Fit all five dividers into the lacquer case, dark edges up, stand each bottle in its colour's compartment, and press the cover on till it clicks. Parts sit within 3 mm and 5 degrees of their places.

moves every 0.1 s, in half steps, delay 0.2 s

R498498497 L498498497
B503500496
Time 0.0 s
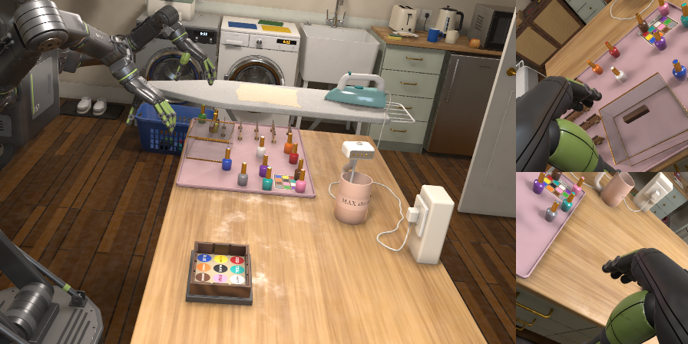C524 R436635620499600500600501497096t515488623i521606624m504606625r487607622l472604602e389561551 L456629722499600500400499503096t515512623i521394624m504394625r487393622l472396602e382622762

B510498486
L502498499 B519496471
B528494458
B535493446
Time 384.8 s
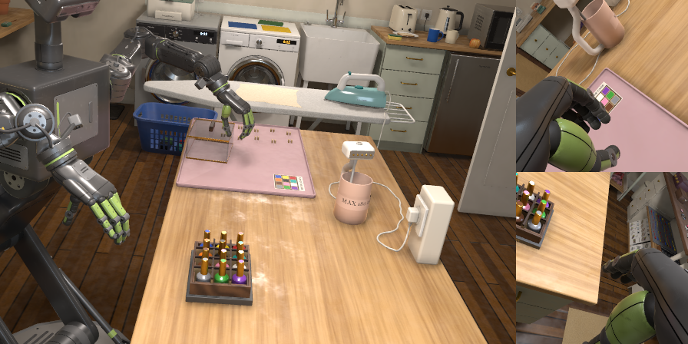C524 R434638485501600500597500476096t515488623i521606624m504606625r487607622l472604602e341608463 L494653674506600498404506526028t515475624i521432625m504432626r488431621l472429609e404601719

L462500596501488502500
L461502594500490500500
L463502593500490500500e437510488
L464504595501488502500e447514489
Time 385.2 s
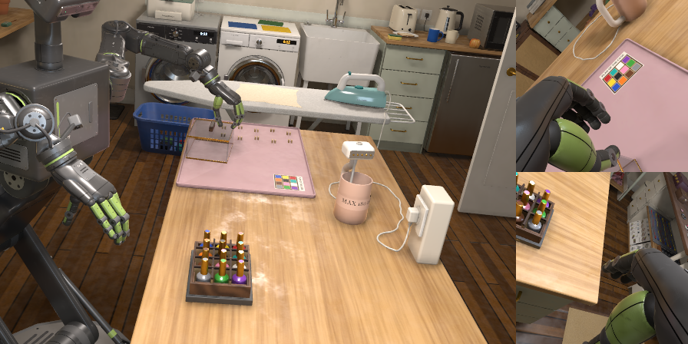C524 R434638485501600500597500476096t515488623i521606624m504606625r487607622l472604602e341608463 L485653695506600499402506518028t515475624i521432625m504432626r488431621l472429609e387598716

L464508592501488502500
L468512583503490501500
L474516567502492499500
L484518541
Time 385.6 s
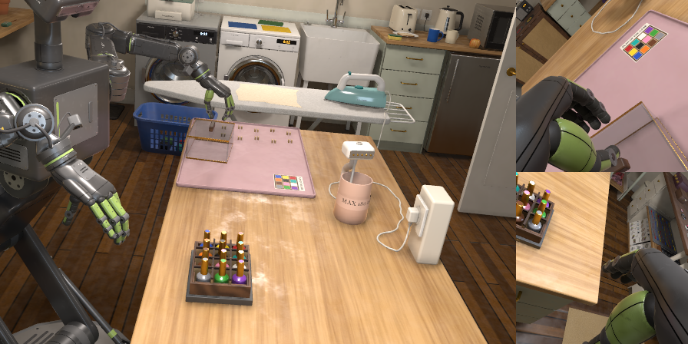C524 R434638485501600500597499476096t515488623i521606624m504606625r487607622l472604602e341608463 L478655713505600500401505511028t515475624i521432625m504432626r488431621l472429609e377601714

L492516522501498502500
hold
L502502499
hold
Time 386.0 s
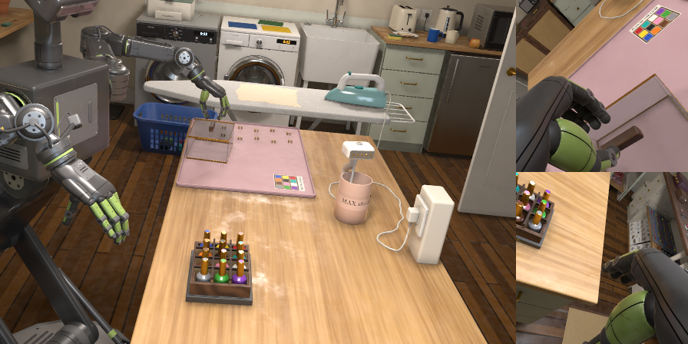C524 R434638485501600500597499476096t515488623i521606624m504606625r487607622l472604602e341608463 L475658719505600500400505508028t515475624i521432625m504432626r488431621l472429609e375604713

hold
L502498499
hold
L503498498
L504498495
hold
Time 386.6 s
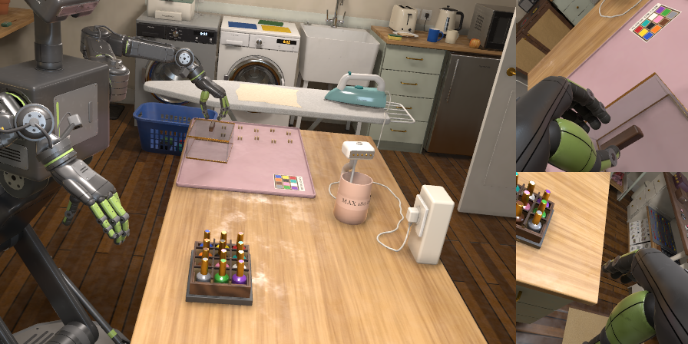C524 R434638485501600500597499476096t515488623i521606624m504606625r487607622l472604602e341608463 L475659719505600500400505508028t515475624i521432625m504432626r488431621l472429609e375603713

hold
hold
L502512499
L502526499498498501500t500497500i500502500m500503499r500502500l500503500
L502530499t500496499i500501500
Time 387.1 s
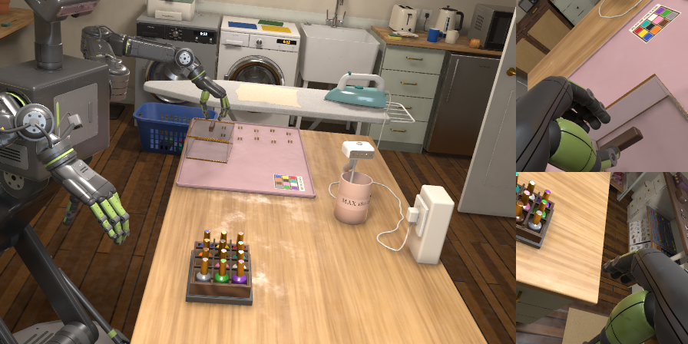C524 R434638485501600500597499476096t515488623i521606624m504606625r487607622l472604602e341608463 L475659719505600500400505508028t515475624i521432625m504432626r488431621l472429609e376603713

L502528499t500498500i500502500r500502500
L502516499t500494499i500502500m500502500
Lt500500501i500501501m500500501
Lt500496500i500502500m500501500
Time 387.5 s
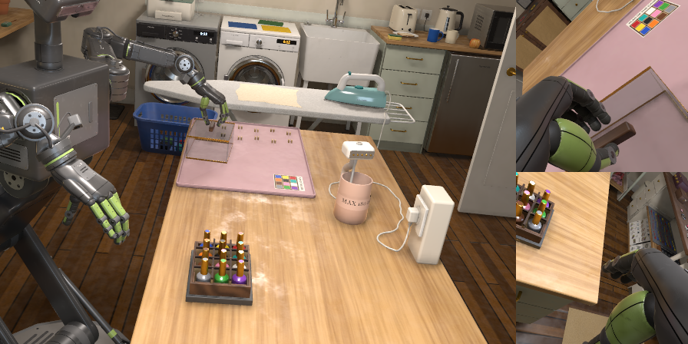C524 R434638485501600500597499476096t515488623i521606624m504606625r487607622l472604602e341608463 L475665719505600499400505507023t515472624i521434625m504434625r488433621l472432609e376605714

Lt501491498i500505499m500503499r500506500l501505500
Lt501483495i500510497m500507498r500507500l501507500
L503500498t502483494i500509497
Lt501486495i500507498m500505499r500504500l500504500
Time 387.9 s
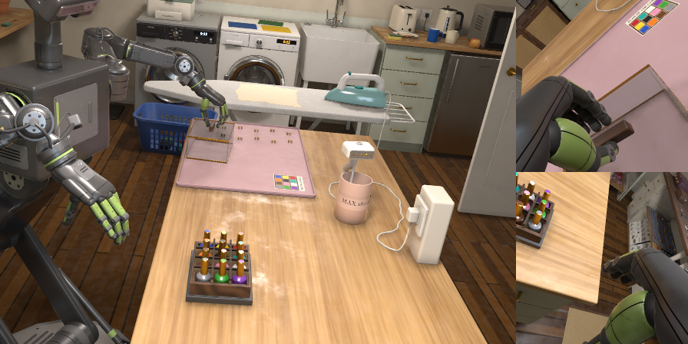C524 R434638485501600500597499476096t515488623i521606624m504606625r487607622l472604602e341608463 L475665719505600499400505507012t516465623i521439624m504438624r488438622l473436609e376605714

L502496499i500508498r500503499
L502492499r500503499l500502500
L502486499t501486495i500509497m500504498r500503499
L501476497m500505499l500502500
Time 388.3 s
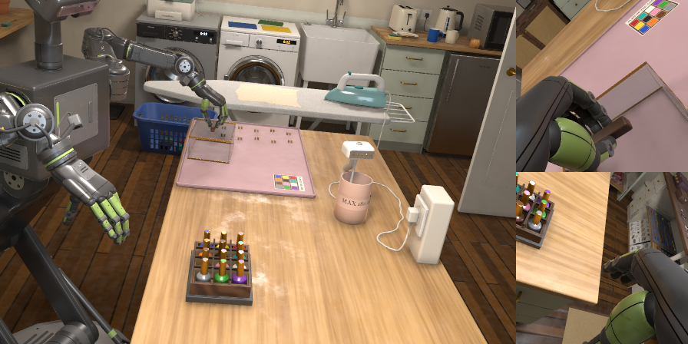C524 R434638485501600500597500476096t515488623i521606624m504606625r487607622l472604602e341608463 L475665719505600499400505508009t516464623i521439625m504439625r487440622l473440609e376605714

L501470497i499510497
L501468497
L500472500
L500484500t500484495l500501500
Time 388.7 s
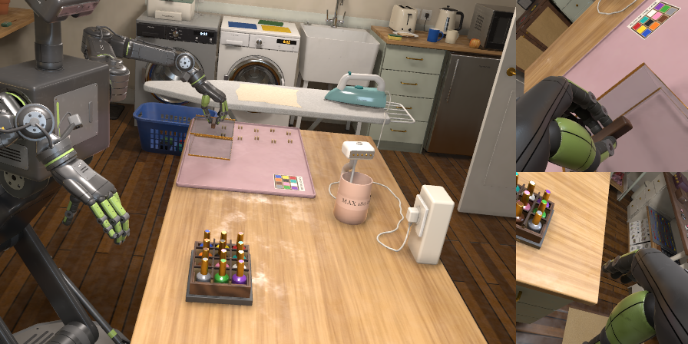C524 R434638485501600500597500476096t515488623i521606624m504606625r487607622l472604602e341608463 L476660719505600499400505507009t516464623i520440625m504440625r487441621l472442609e376603713

hold
hold
hold
L502484496
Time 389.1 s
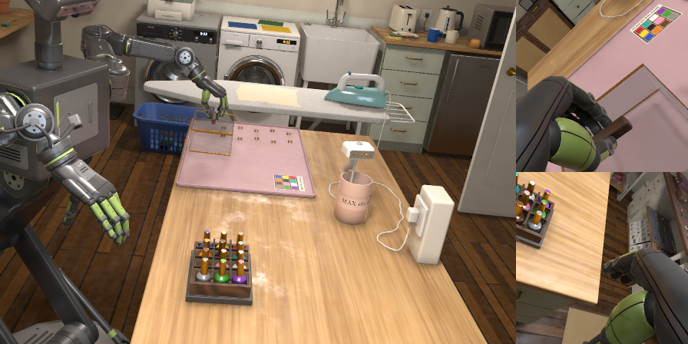C524 R434638485501600500597500476096t515488623i521606624m504606625r487607622l472604602e341608463 L475658719505600499400505507009t516464623i520439625m503440625r487441621l472443609e376603713

L502466492500502500500i500511496m501505498
L501444480500504500500
L503428465500508500500
L506428439500516500500
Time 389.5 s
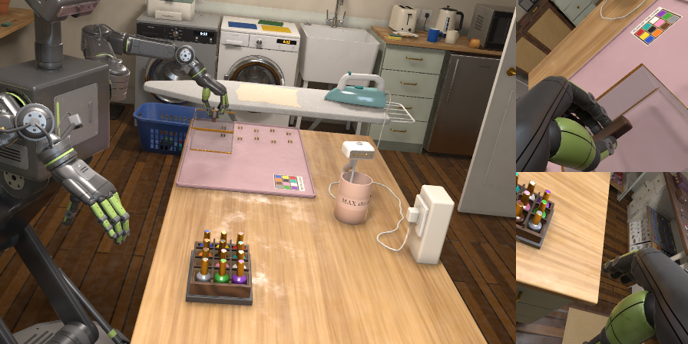C524 R434638485501600500597500476096t515488623i521606624m504606625r487607622l472604602e341608463 L475653718505600499400505508009t516464623i520440625m504440625r487441621l472443609e375601713

L509438418500522500500
L512454404500526500500
L512468397498526501500
L511478395498528501500
